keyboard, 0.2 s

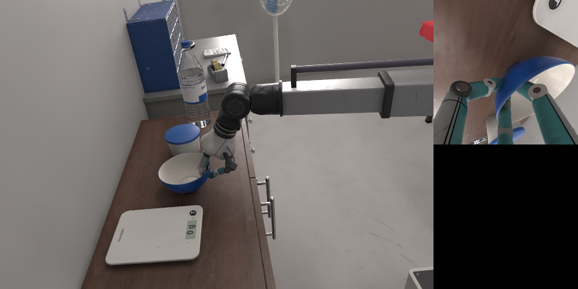R -106 569 746, -44 89 9, -88 -45 15, 0, tips 0 -14 144, 5 0 144, -5 1 145. Camera 1419, -7 54 84, 99 13 0

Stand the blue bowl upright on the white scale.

> r5 j3 z34
